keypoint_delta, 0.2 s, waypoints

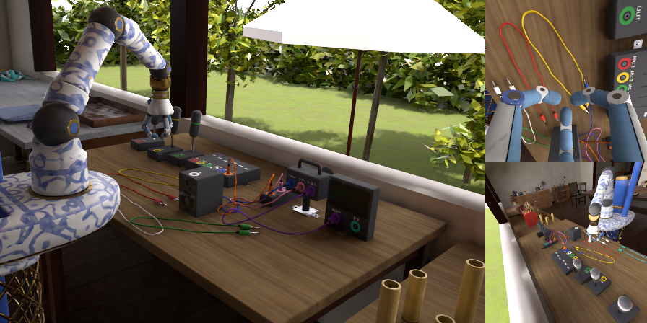R -274 462 1658, 0 100 -1, 100 0 5, 17, tips 0 -17 131, 14 8 131, -15 8 130. Base. Camera 1376, 1 31 95, 100 -5 0

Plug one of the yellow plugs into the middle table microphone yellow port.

R515556513505501502496501502t500500500i499499499m501500500 B500500500
